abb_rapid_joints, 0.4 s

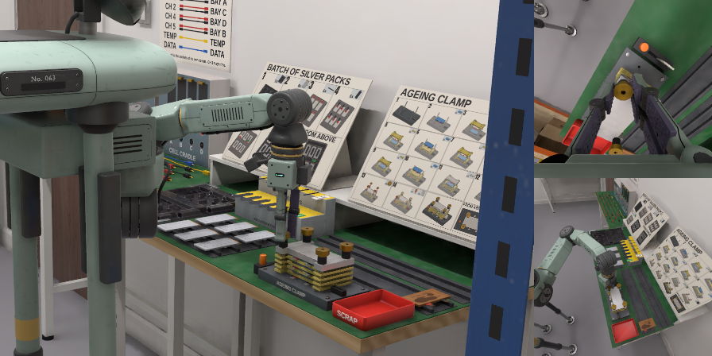R joints -61 99 68 128 69 102 167, 572 -27 911, 0 0 -100, 85 53 0, 24. Torso joints 584. Base. Camera -547 -1298 1424, 63 74 -23, 77 -64 4
MoveAbsJ [-60.8,99.1,67.7,127.7,68.6,101.8,167.2], vmax, fine, tool0;
g_MoveTo 23.9;
Set_torso [583.9];
Set_base [0.0,0.0,0.0];

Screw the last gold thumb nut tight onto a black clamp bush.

MoveAbsJ [-61.1,100.0,68.2,127.8,68.4,100.9,161.7], vmax, fine, tool0;
g_MoveTo 16.5;
Set_base [-0.2,0.2,0.0];
